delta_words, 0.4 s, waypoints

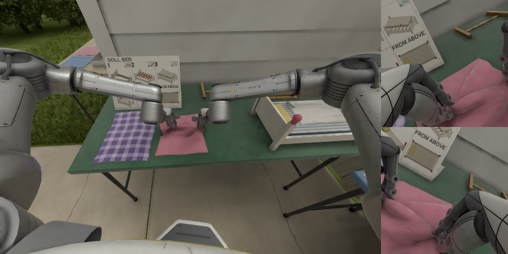R 51 526 474, -16 99 2, -5 -3 100, 0, tips 18 49 132, 25 58 135, 6 55 134, -11 51 131. L -89 528 480, 21 98 4, 5 3 -100, 0, tips 17 -44 135, 27 -57 136, 7 -57 136, -11 -51 131. Base. Head 6 48. Camera 570, 0 75 67, 100 0 0

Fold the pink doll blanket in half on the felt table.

R right 0t503526486i496481490m500491495r500501500 L up 6 near 1 open 1t502479492i496512495m499507497r500500500 B500500500
